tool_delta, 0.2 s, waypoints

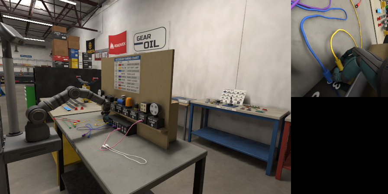R -335 478 1399, 45 89 -1, -68 35 65, 14, tips 14 21 90, 14 58 91, 5 36 62. Base. Camera 1383, 1 15 99, 100 -4 0

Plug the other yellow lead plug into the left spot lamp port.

R515498461500500500501t500499500i500500500m500500500 B500500500
